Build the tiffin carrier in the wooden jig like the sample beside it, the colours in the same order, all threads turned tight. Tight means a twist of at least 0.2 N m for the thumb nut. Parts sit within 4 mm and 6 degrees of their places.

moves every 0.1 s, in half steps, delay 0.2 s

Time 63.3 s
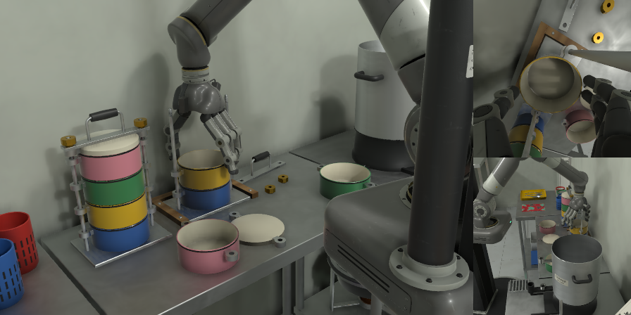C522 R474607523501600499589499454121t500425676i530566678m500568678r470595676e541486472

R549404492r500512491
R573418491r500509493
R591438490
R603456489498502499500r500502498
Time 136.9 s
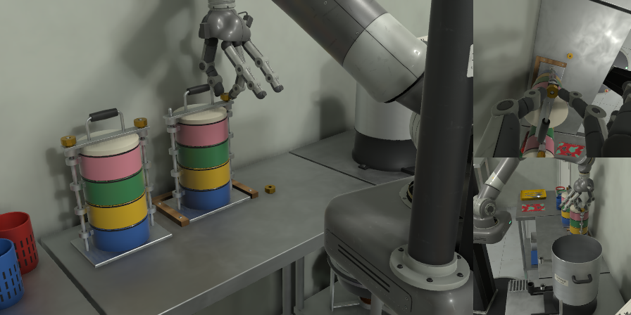C522 R490571537500600500568500427020t500478676i530624657m500521679r470625657e505497440

R497502501498616499500t500502500m500495499
R497498501500600500500
R498490499500520500500m500494498
R498486499500440500500
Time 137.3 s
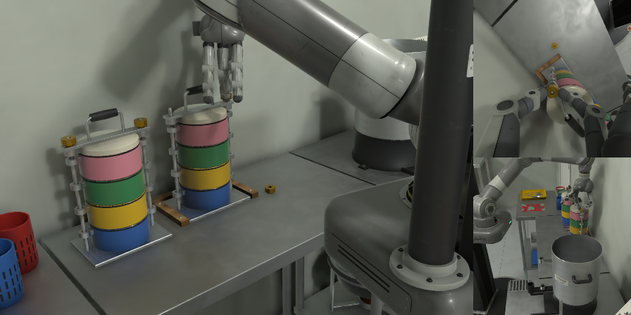C522 R489571537500600500486500401020t500478676i530624657m500521679r470625657e495511439

R500488500500442500500
Rm500501500
R497500501500498500500t500499500m500502501
Rt500499500m500503501
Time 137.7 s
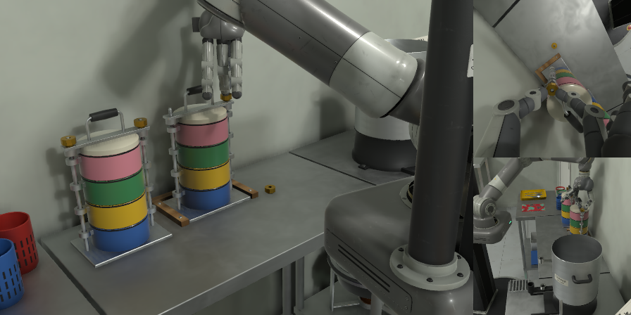C522 R489569537500600500499500400013t500480676i530624657m500516677r470625657e497508439

R503498499500492500500
R503498499500452500500
R503498499500408500500
R504498500499390502500
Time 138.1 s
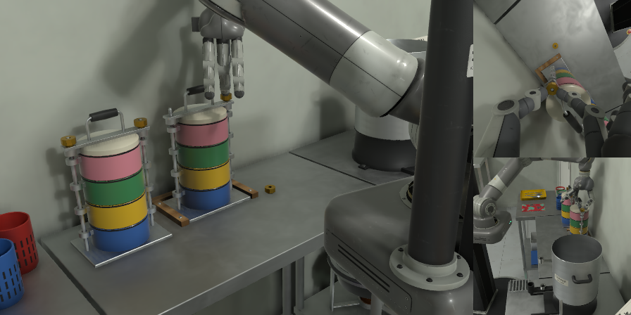C522 R489569537500600500503500400016t500479676i530624657m500518678r470625657e497507439

R503500499500388500500
R500500500500388500500
R500500500500386500500e547462514
R502504501500386500500
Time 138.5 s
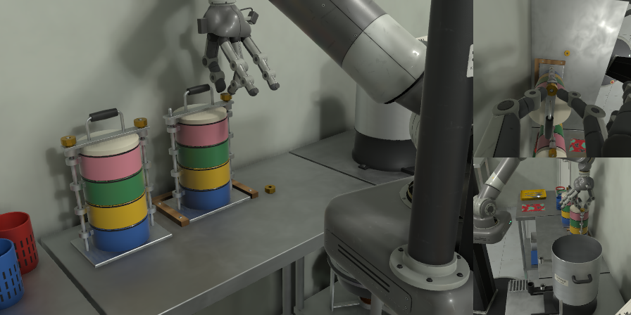C522 R490569537500600500572500431016t500479676i530624657m500519678r470625657e507495440

R500512500500404500500
R498512499499486502500
R500510500500572500500
R498510499501610498500
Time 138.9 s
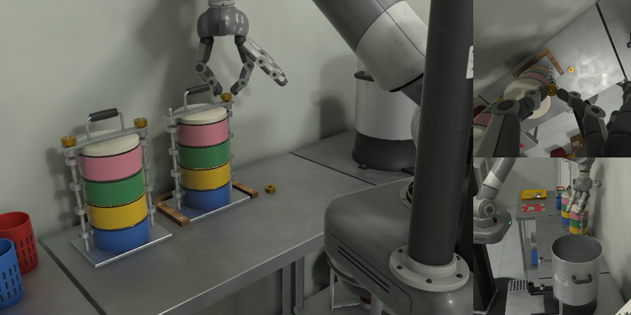C522 R490570537501600500600499507016t500479676i530624657m500519678r470625657e517488444

R500508500500618500500e442548481
R501506498500618500500m500499500
R500504500501616498500t500501500m500498500
R500504500500616500500
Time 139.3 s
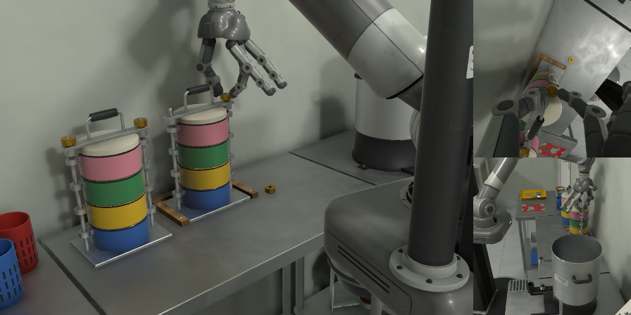C522 R490571537500600500582500443018t500478676i530624657m500520678r470625657e508494441

R500504500500616500500
R500500500498618499500t500502500
R500496500498602499500m500497500
R500490500500520500500m500497499
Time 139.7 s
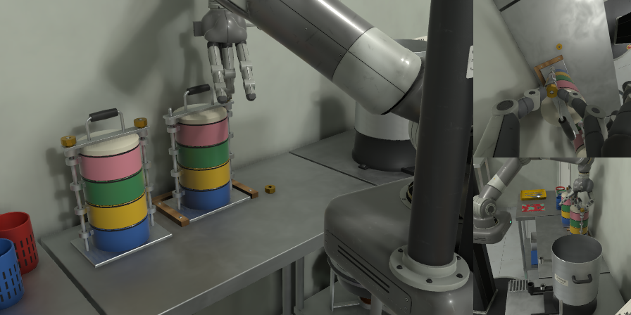C522 R490571537500600500519500402019t500478676i530624657m500520678r470625657e497507439

R500486500500432500500t500503499
R502490501500394500500t500502499
R502498501500386500500t500500499m500501500
R500502500500386500500t500499500
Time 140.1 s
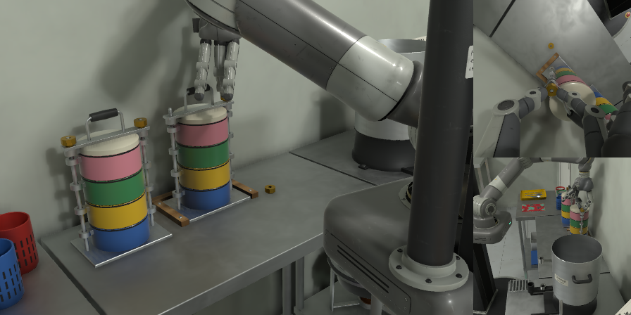C522 R490570537500600500492500400015t500479676i530624657m500518678r470625657e496508439

R500500500500386500500
R500498500500388500500
R500498500499388502500
R500504500499388502500
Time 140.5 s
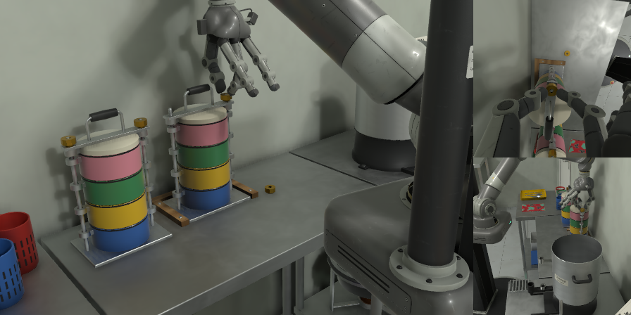C522 R490570537501600500573499431016t500480675i530624657m500519678r470625657e507495441

R502510501500404500500
R500512500500484500500e498500499
R498510499500572500500e463526485
R498510499501610498500e449538480
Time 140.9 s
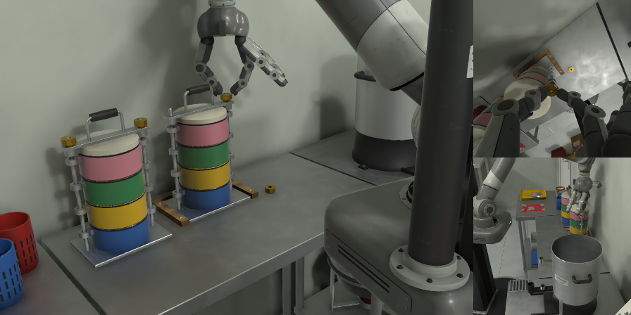C522 R490571538500600499600500507016t500479676i530624657m500519678r470625657e518487444

R500508500501616498500e447544481
R500506500500618500500m500499500e445552484
R500506500500618500500
R500506500500616500500t500500501m500498500
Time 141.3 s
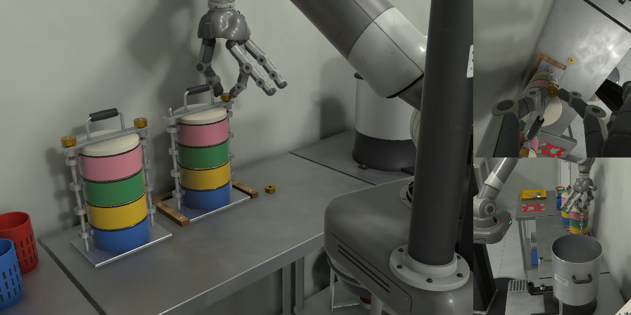C522 R490571537500600500582500443017t500479675i530624657m500520678r470625657e509494441

R500504500498616499500
R500502500498618499500
R499498502500602500500m500498500
R500490500500518500500
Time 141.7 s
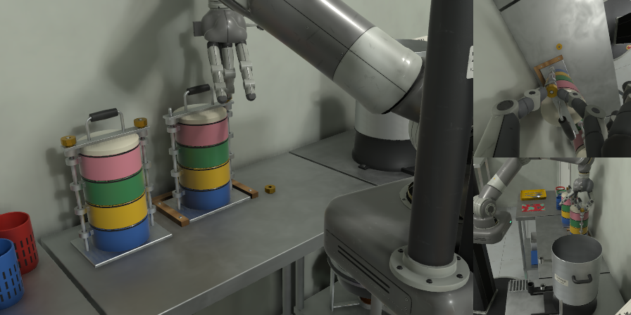C522 R490571537500600500508500400018t500478676i530624657m500519678r470625657e498506439

R500486500500432500500
R502490501500394500500
R500498500500388500500m500500499
R500502500500386500500m500501500
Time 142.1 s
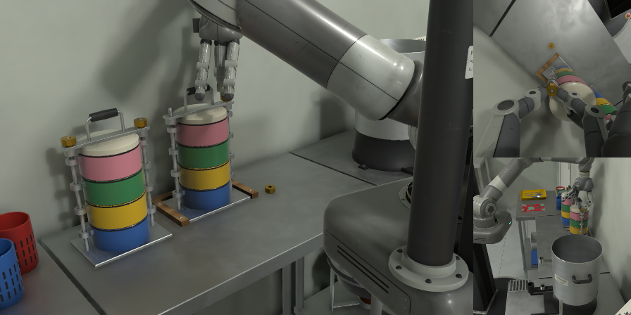C522 R490570537500600500493500400016t500479676i530624657m500518678r470625657e497508439

R502500501500386500500m500501500
R500498500500388500500
R500498500500388500500
R500504500500388500500
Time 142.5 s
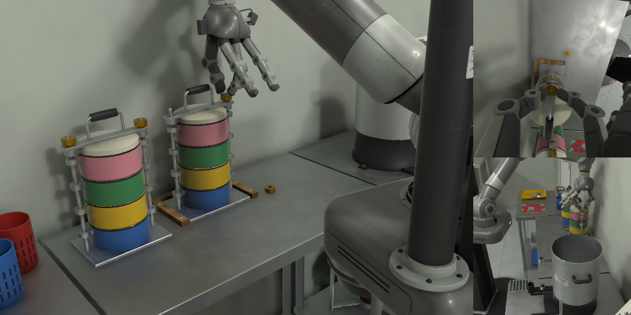C522 R490570537500600500573499431016t500479676i530624657m500518678r470625657e508495441

R502510501499404502500
R500512500499484502500e500500500
R500510500500572500500t500500499
R498510499501610498500
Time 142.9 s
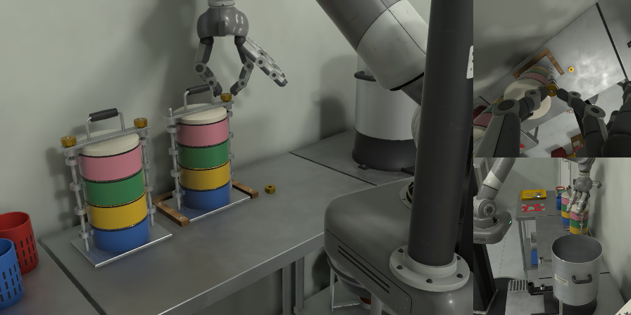C522 R490571538500600499600500507016t500479676i530624657m500519678r470625657e518487445

R500508500501616498500
R500506500500618500500t500501500
R500506500500618500500
R500504500500616500500m500498500
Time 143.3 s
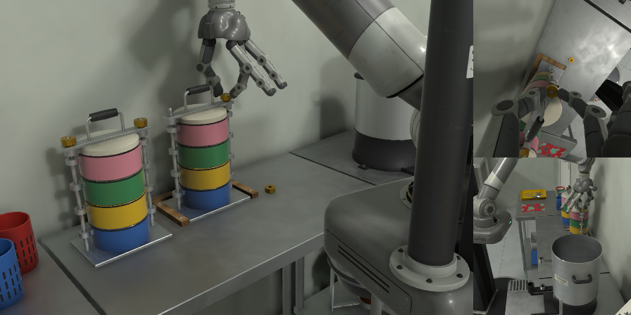C522 R490571537500600500582500443018t500478676i530624657m500520678r470625657e509493441

R500504500500616500500
R498500499498618499500t500502500
R497496501498602499500m500497500
R499490502500518500500t500503500
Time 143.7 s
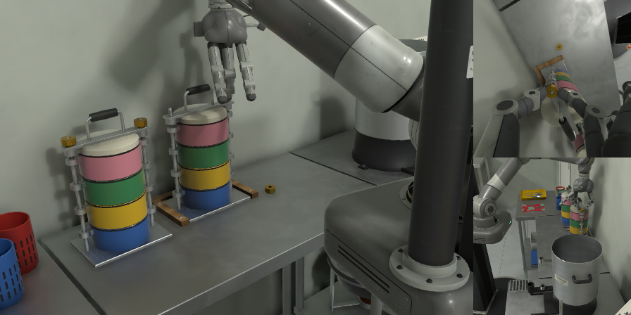C522 R490572537500600500519500402019t500478676i530624657m500520678r470625657e499505439

R500486500500432500500m500496499
R503490499500394500500
R502498501500386500500t500499500m500500499
R500500500500386500500m500501500
